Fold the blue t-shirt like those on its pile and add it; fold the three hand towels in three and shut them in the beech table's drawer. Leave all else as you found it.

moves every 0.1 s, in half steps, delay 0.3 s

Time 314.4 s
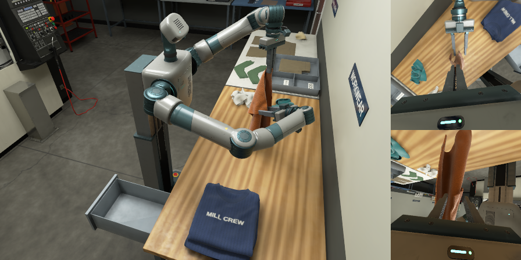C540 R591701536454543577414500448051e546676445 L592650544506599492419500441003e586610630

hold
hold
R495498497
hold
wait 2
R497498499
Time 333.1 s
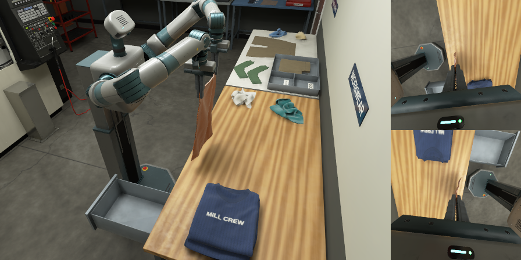C540 R506660506501600505405500532004e446608443 L525660564500600500595500468003e509596648

R492498503494500502500 L493500504
R484498503491500503500 L485500507
R472498510491500505500 L471498514501500502500
R458500514 L460498518
R443502519499500504500 L444500521501500504500
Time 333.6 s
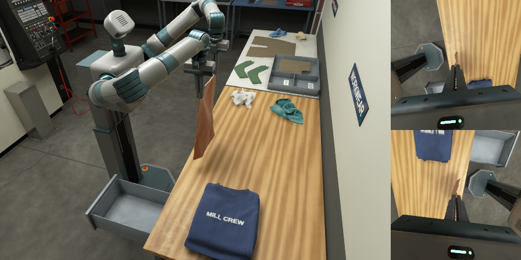C540 R506660506501600504405500532004e446608443 L525660564500600500595500468003e509596648

R431504521 L432504523501500504500e490494520
R425508523502500506500 L426508525502500506500e489492523
R424512526502500506500 L424512526502500506500e488494521
R429516526502500506500 L429516526503500508500e494500519
R436520524502500506500 L436520524e497502516
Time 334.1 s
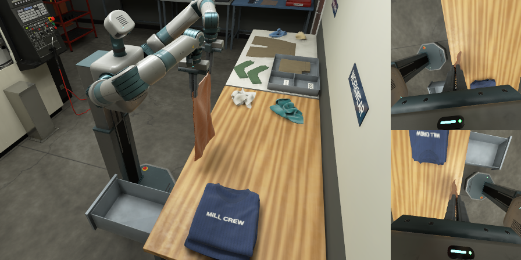C540 R497661509499600501405498532004e445606443 L517661567499600501595501468003e508595651

R447522518502500506500 L448522520502500506500e502506512
R455528515503500508500 L456528515502500506500e504508507
R462540513 L462540513503500508500e511514502
R470554510502500506500 L468554511e515520501
R475568508502500506500 L473568509502500506500e522528497
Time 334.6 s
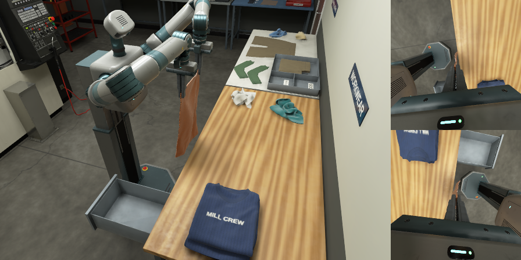C540 R483664514495600502405495532004e442605441 L503664572495600502595505468003e506594656

R479578507502500506500e516536490 L479578507502500506500e525532494
R485578505e518536490 L487580504
R492576503e518536492 L492578503
R498570501e518536492 L496572501
R500566500 L500564500
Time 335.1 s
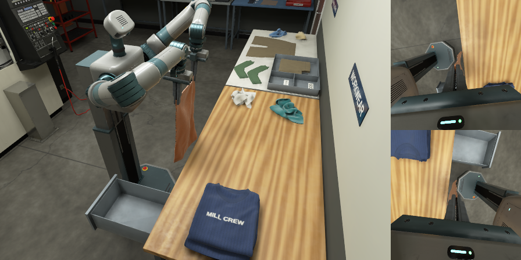C540 R477676516491600503406491532004e443610439 L497676574491600504594509468003e508598656

R502554499 L502554499
R502544499 L504544499
R504530499 L504532499
R502520499 L502518499
R500510500 L500508500
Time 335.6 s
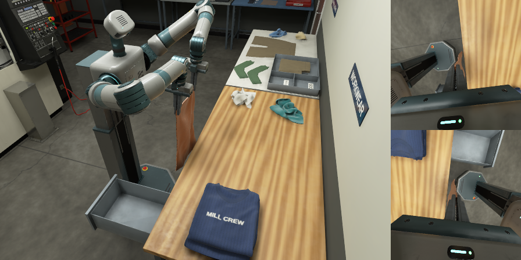C540 R477692516490599503406490532004e447617438 L497691574490599504594511468003e513604654

L498502501
hold
hold
hold
hold
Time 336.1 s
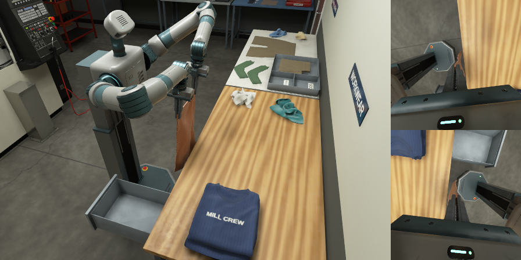C540 R478696516490599503406490532004e448620437 L497696574490599504594511468003e515606653

hold
R504498499 L502500499
R509498497501500502500 L509500497498500501500
R519500494 L519502494
R527502491 L528502490
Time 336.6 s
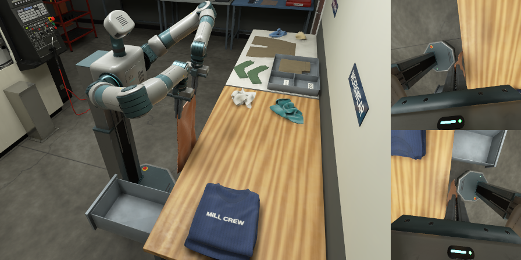C540 R478696516490599503406490532004e448620437 L498696574490599504594511468003e515607653

R539504489501500502500 L538504487501500502500
R547506484501500502500 L547506484e513516483
R557508481501500502500 L557510481e514518478
R563512479501500502500 L563512479501500502500e515520476
R564514478 L564514478
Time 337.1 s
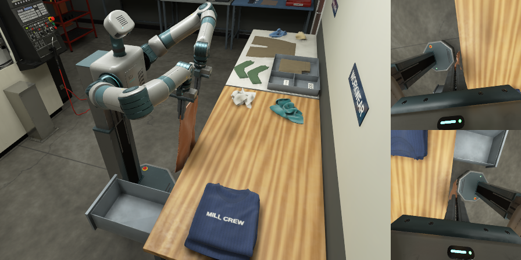C540 R482697514489599504406489532004e449622437 L502697572489599503594511468003e516609652

R564516478e523518511 L564514478
R564516478500500500500e523516513 L564516478
R563518479e527518516 L563518479500500500500
R563518479500500500500e526522514 L563520479
R562520477e527522516 L563520479
